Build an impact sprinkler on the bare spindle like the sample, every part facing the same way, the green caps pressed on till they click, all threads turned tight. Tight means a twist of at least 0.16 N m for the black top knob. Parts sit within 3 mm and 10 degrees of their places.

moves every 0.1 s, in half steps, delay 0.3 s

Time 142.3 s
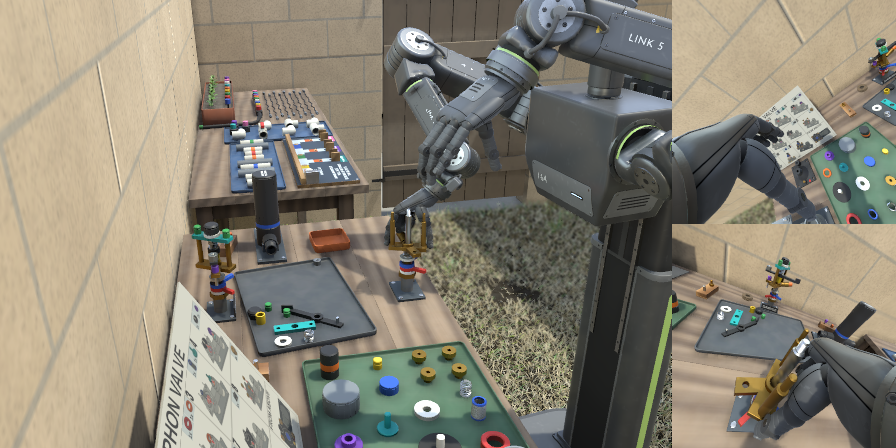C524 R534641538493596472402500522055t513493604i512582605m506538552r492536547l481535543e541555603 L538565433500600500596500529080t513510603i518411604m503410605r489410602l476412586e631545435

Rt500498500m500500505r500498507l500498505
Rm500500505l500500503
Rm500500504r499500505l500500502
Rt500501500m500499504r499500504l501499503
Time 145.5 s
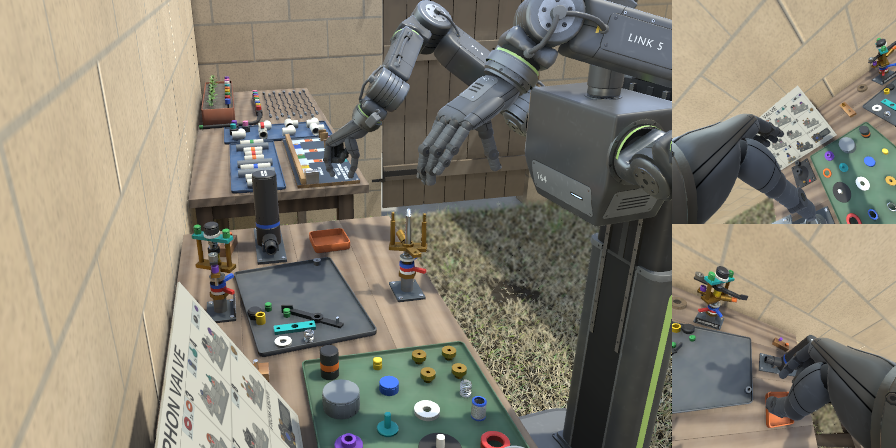C524 R500608562499600495406501534016t513519604i513559606m506536562r492534556l483533550e553543623 L538565433500600500596500529080t513510603i518411604m503410605r489410602l476412586e631545436

Rr500500501l500500501
Rm500500501
R502496502 L502496502
R502486502e499484496 L502486502e498484502
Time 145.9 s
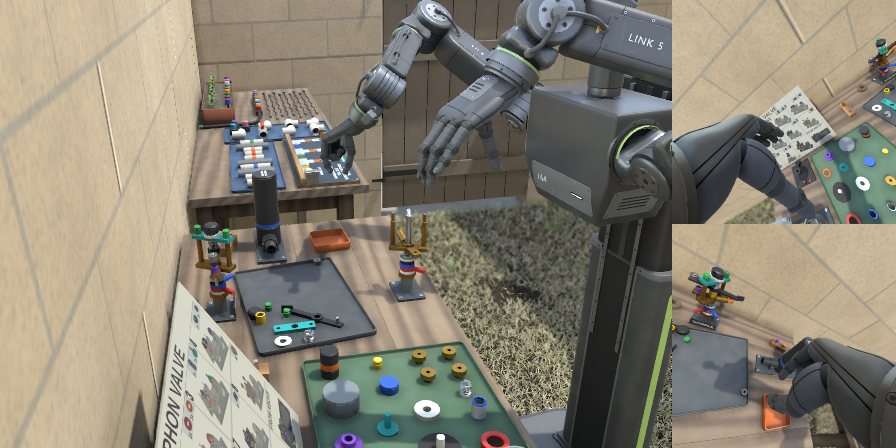C524 R499607562499600496406500535014t513521604i513558605m505536562r492533555l482533550e553542622 L538565433500600500596500529080t513510603i518411604m503410605r489410602l476412586e631545436

R502470502e499468496 L502468502e498468502
R502452500e499452496 L504450503e496452501
R504436501e500444498 L504436503e495444503
R502434502e500442498 L504432503e493442503
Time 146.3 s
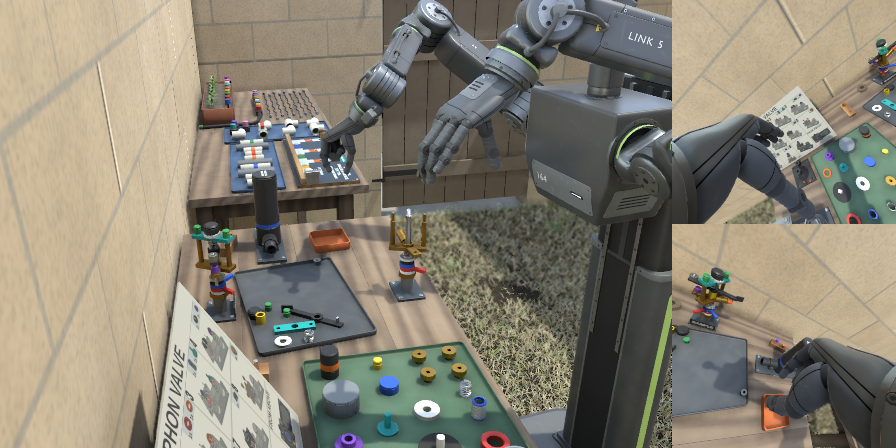C524 R498606562499600496406500535015t513520605i513559605m505536563r492534556l482533550e553540622 L538563433500600500596500529080t513510603i518411604m503410605r489410602l476412586e631543436

R502434502e500444500 L502434502e493440503
R502440502e498444500 L502440502e496442501
R502440502e498444498 L502442502e496442501
R502444502e498444498 L502444502e498444500
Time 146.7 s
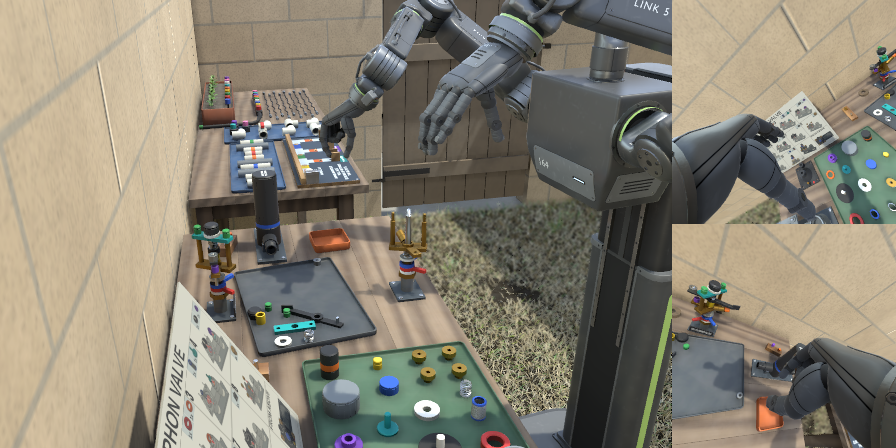C524 R499597562498600496406500535015t513520605i513559605m505536563r492534556l482533550e554533622 L538554433500600500596500529080t513510603i518411604m503410605r489410602l476412586e631536436

R502442502e498444498 L504442503e496444501
R504444503e498446498 L504442503e496444501
R504446503e498448498 L502446502e496446501
R504454503e496450497 L502452502e498448500
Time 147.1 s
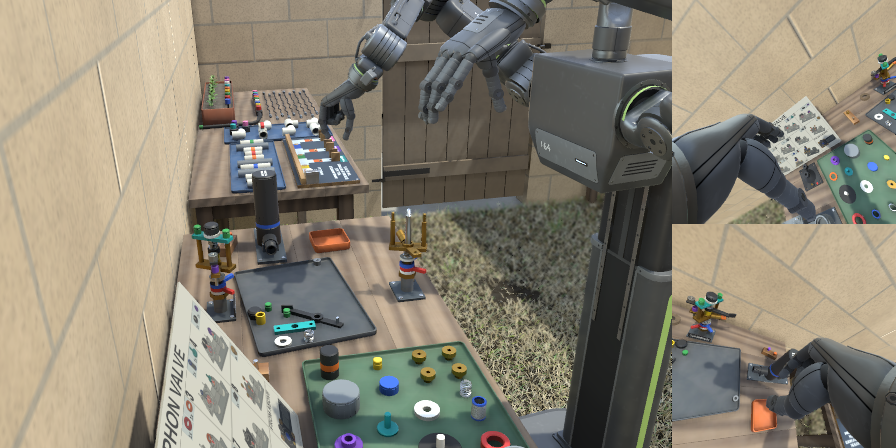C524 R498586562499600496406500535015t513520605i513559605m505536563r492534556l482533550e554522622 L538543433500600500596500529080t513510603i518411604m503410605r489410602l476412586e631525436

R502466502e495458495 L502466502e499456496
hold
hold
hold
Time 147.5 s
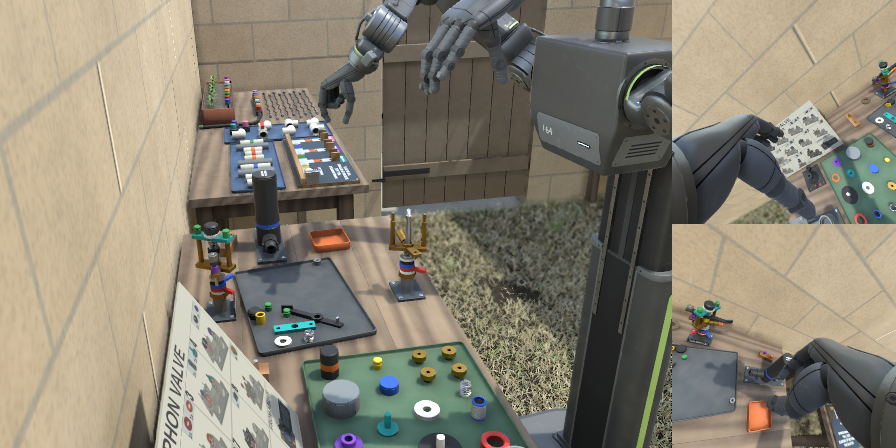C524 R499579562499600496406500535015t513520605i513559605m505536563r492534556l482533550e554515622 L538536433500600500596500529080t513510603i518411604m503410605r489410602l476412586e631518436

hold
hold
B505496500
B515488500
B527478500
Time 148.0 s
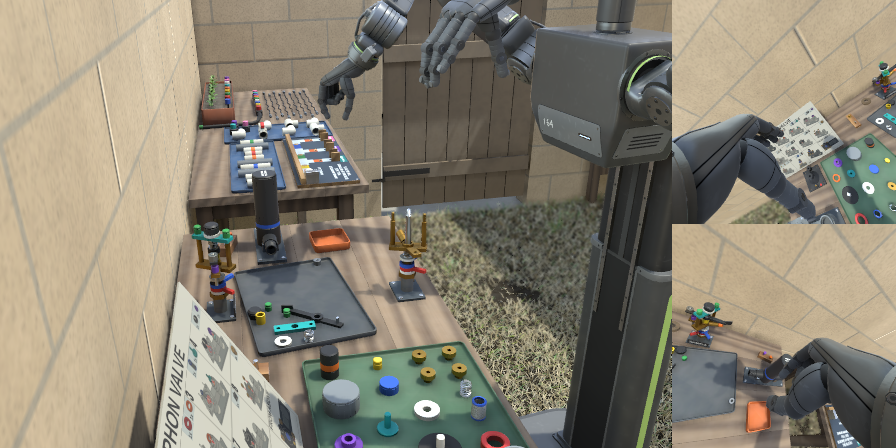C524 R499578562499600496406500535015t513520605i513559605m505536563r492534556l482533550e553512622 L538535433500600500596500529080t513510603i518411604m503410605r489410602l476412586e632515435

B537469500
B543465500
B543464500
B539467500
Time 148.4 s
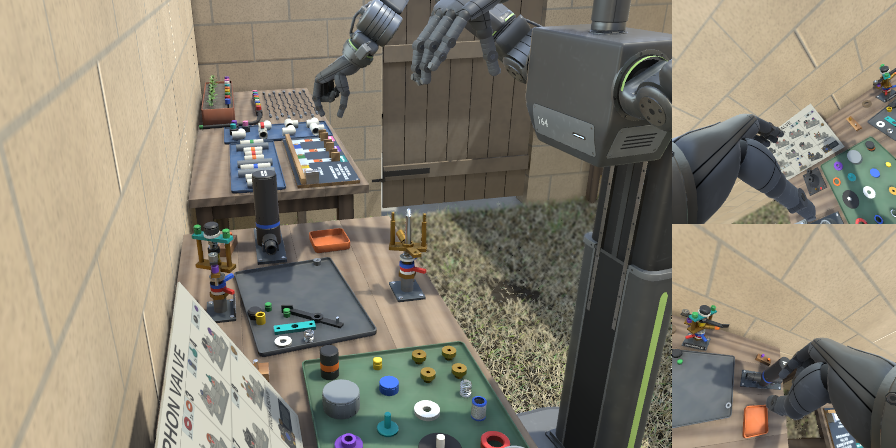C524 R491576565498600497406499535015t513520605i513559605m505536563r492534556l482533550e541512627 L531534436500600501596500529080t513510603i518411604m503410605r489410602l476412586e619515441

B532473500
B522483500
R515492494 B509493500
hold
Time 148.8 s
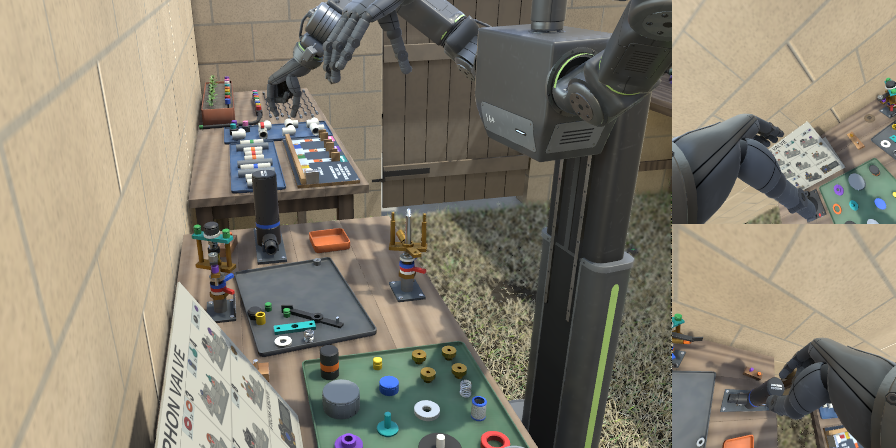C524 R468578575499600496406501535015t513520605i513559605m505536563r492534556l482533550e525512634 L507535446501600500596499529080t513510603i518411604m503410605r489410602l476412586e603515447

hold
hold
hold
hold
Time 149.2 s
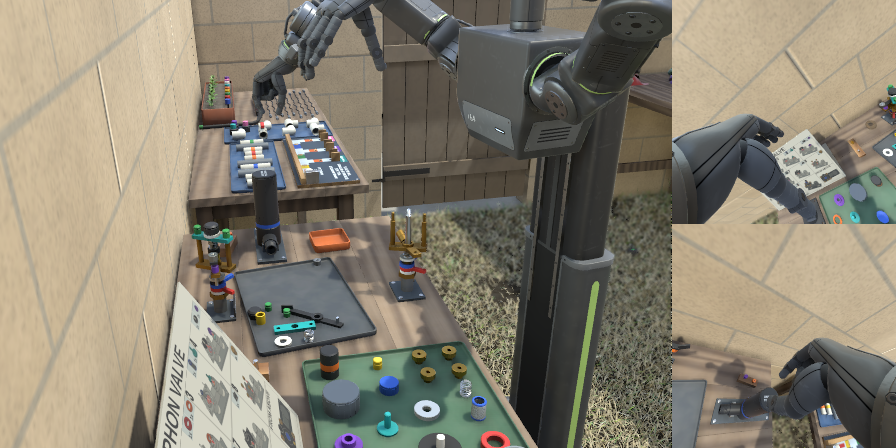C524 R463578577499600496406500535015t513520605i513559605m505536563r492534556l482533550e519511637 L503535448500600500596500529080t513510603i518411604m503410605r489410602l476412586e598515450

hold
hold
hold
L508496501
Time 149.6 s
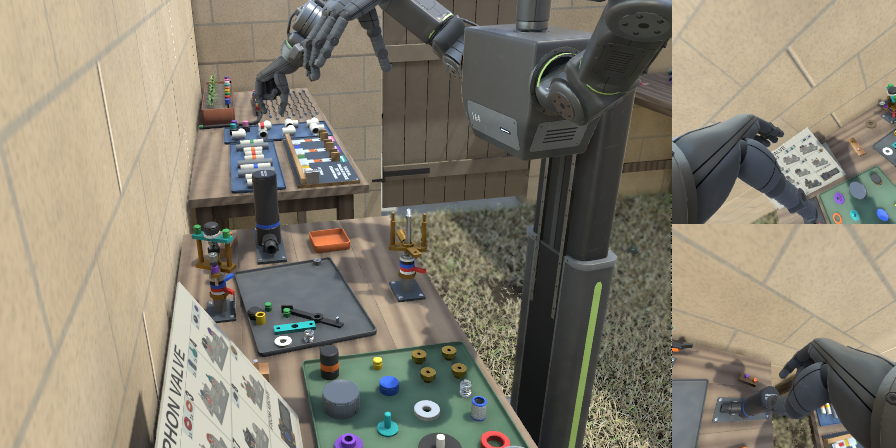C524 R464577576499600496406500535015t513520605i513559605m505536563r492534556l482533550e518512636 L503535447500600500596500529080t513510603i518411604m503410605r489410602l476412586e597515450

hold
hold
hold
R493520507502502498500
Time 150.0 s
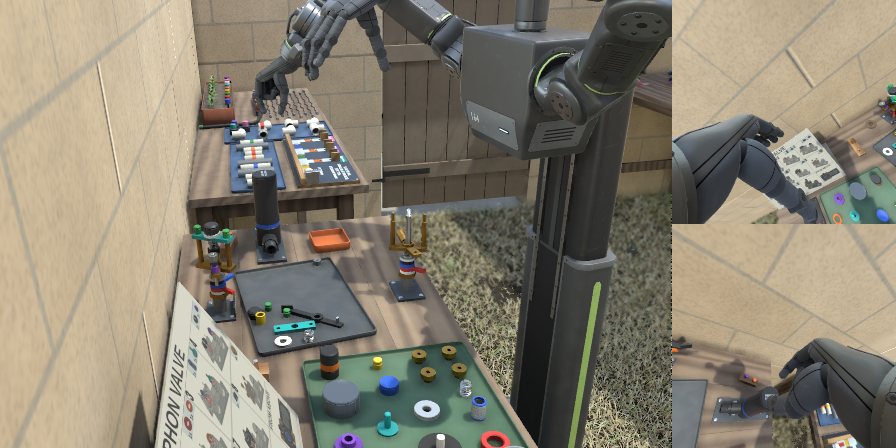C524 R464577576498600496406500535015t513520605i513559605m505536563r492534556l482533550e519512636 L503535448500600500596500529080t513510603i518411604m503410605r489410602l476412586e597515450

R484540511504502499500
R469568517507504497500
R458592521509504497500
R447614527511506496500e453556466
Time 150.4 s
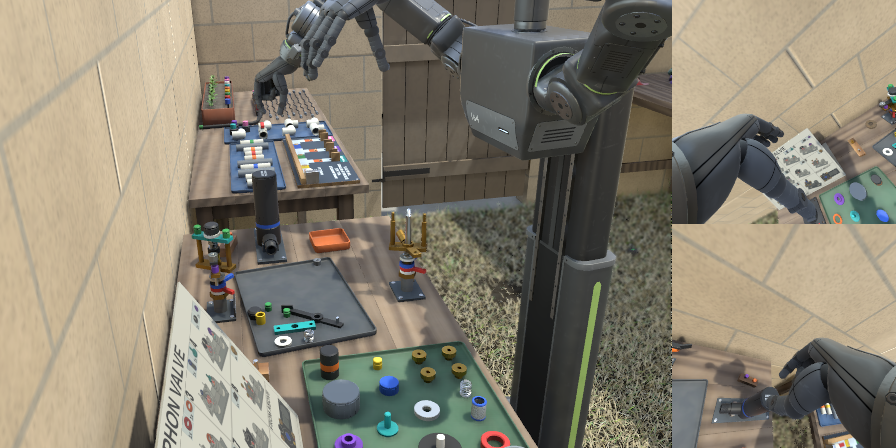C524 R463578577499600497406500535015t513520605i513559605m505536563r492534556l482533550e518512636 L503535448500600500596500529080t513510603i518411604m503410605r489410602l476412586e597515450

R440630530511508496500e447580469
R436638532513508496500e445594466
R433644533513508496500e444614470
R433644533513508496500e450622469
